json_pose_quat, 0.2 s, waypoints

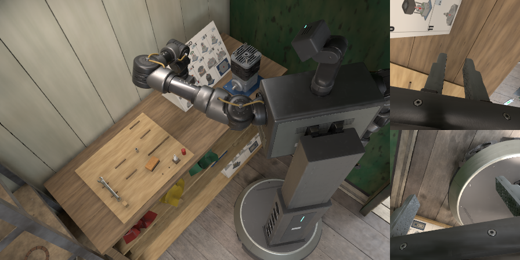R 106 -323 537, 0 0 -100, -97 26 0, 110. L 471 438 1039, 0 0 -100, -67 -74 0, 25. Base. Camera -557 420 2332, 52 0 -85, -15 -98 -9
{"right": {"position": [0.106, -0.323, 0.537], "rotation": [0.001, 0.609, -0.793, 0.000], "gripper": 0.110}, "left": {"position": [0.471, 0.438, 1.039], "rotation": [0.001, 0.934, -0.358, 0.003], "gripper": 0.025}, "base": [0.000, 0.000, 0.000]}

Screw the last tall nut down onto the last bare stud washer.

{"right": {"position": [0.106, -0.322, 0.537]}, "left": {"position": [0.441, 0.492, 1.020], "rotation": [0.001, 0.965, -0.263, 0.003]}}
